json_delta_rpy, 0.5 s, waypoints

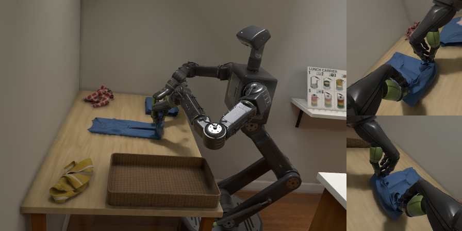R 467 -41 97, -1 13 -99, 90 43 5, 0, tips 16 37 125, 22 52 126, 4 53 126, -12 47 122, -28 48 109. L 468 79 97, 0 -13 -99, -90 43 -5, 0, tips 16 -39 125, 19 -55 126, 7 -51 127, -12 -47 121, -28 -49 109. Base. Camera 549 1523 722, -9 -92 -38, -99 5 13

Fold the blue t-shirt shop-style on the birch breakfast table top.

{"right": {"position": {"x": 3.4, "y": 0.0, "z": -1.9}, "rotation": {"roll": 0.0, "pitch": 0.2, "yaw": 0.0}, "thumb": {"thumb_x": 2.9, "thumb_y": 33.6, "thumb_z": -15.9}, "index": {"index_x": -3.1, "index_y": -18.8, "index_z": -8.9}, "middle": {"middle_x": 0.3, "middle_y": -10.2, "middle_z": -5.1}, "ring": {"ring_x": 0.0, "ring_y": -0.2, "ring_z": -0.1}, "little": {"little_x": 0.1, "little_y": 0.0, "little_z": 0.0}}, "left": {"position": {"x": 3.4, "y": 0.0, "z": -1.9}, "rotation": {"roll": 0.0, "pitch": 0.2, "yaw": 0.0}, "thumb": {"thumb_x": 3.0, "thumb_y": -32.6, "thumb_z": -16.0}, "index": {"index_x": 0.0, "index_y": 18.3, "index_z": -7.8}, "middle": {"middle_x": -1.4, "middle_y": 12.1, "middle_z": -6.8}, "ring": {"ring_x": 0.0, "ring_y": 0.2, "ring_z": -0.1}, "little": {"little_x": 0.1, "little_y": 0.0, "little_z": 0.0}}, "base": {"forward": 73.4, "left": 0.0, "turn_left": 0.0}}
